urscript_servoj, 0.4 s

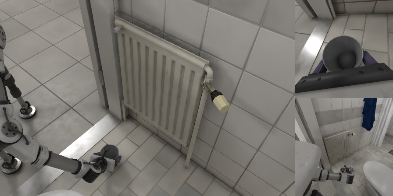R joints 79 68 -135 68 -29 45 -121, 620 -183 64, 26 69 -68, 93 -36 0, 85. Torso joints 168. Camera 751 -803 1179, 5 66 -75, 100 -8 0
servoj([1.3822, 1.1801, -2.3507, 1.1925, -0.5091, 0.7922, -2.1036])
rq_move(57)
set_torso([0.168])

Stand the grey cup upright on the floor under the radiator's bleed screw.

servoj([1.4064, 1.2096, -2.3332, 1.2730, -0.5587, 0.7681, -2.0394])
rq_move(67)
